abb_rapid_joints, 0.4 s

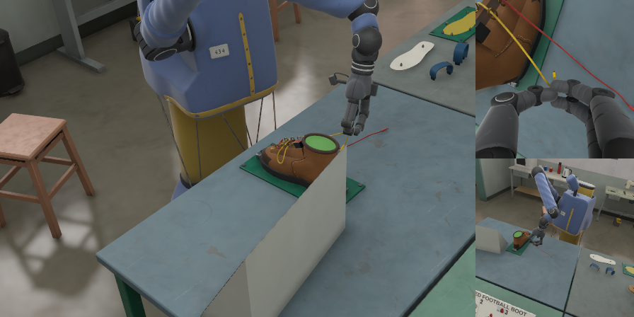R joints 135 0 -128 92 -69 36 46, 779 34 896, 10 -26 -96, -55 79 -27, 0, tips 0 -6 158, 15 2 159, -15 4 160. Torso joints 406. Base. Camera 1942 -881 1911, -73 35 -59, 49 87 -9
MoveAbsJ [134.7,-0.4,-128.3,92.0,-69.4,36.4,45.7], vmax, fine, tool0;
g_MoveTo 0.0;
Set_thumb [0.0,-6.4,157.8];
Set_index [15.2,1.6,159.4];
Set_middle [-15.2,3.6,159.9];
Set_torso [406.5];
Set_base [0.0,0.0,0.0];

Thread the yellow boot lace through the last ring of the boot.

MoveAbsJ [128.4,3.3,-120.7,86.9,-67.3,38.2,54.8], vmax, fine, tool0;
Set_thumb [0.0,-0.6,154.1];
Set_index [15.2,-3.1,156.5];
Set_middle [-15.2,-1.5,157.0];
